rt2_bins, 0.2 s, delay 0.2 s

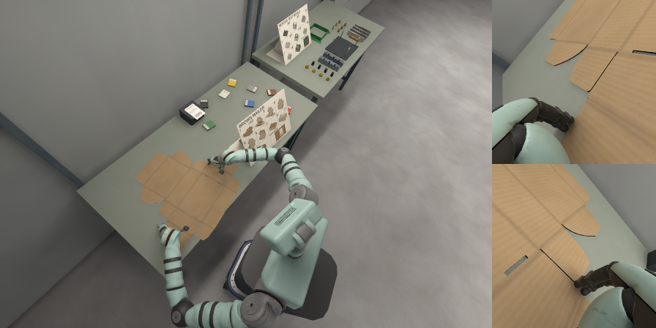R 572 -326 797, -10 1 -100, 99 -11 -10, 81, tips 13 -10 103, 18 90 104, 3 91 105. L 591 120 797, -10 3 -99, -97 23 11, 81, tips 13 10 103, 18 -90 104, 4 -89 105. Base. Camera 245 247 2045, 13 -48 -87, -89 -44 11

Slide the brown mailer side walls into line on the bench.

0 106 143 128 127 129 131 0 128 128 128 128 128 128 128 128 128 118 143 128 129 129 121 0 128 128 128 128 128 128 127 129 128 128 128 128
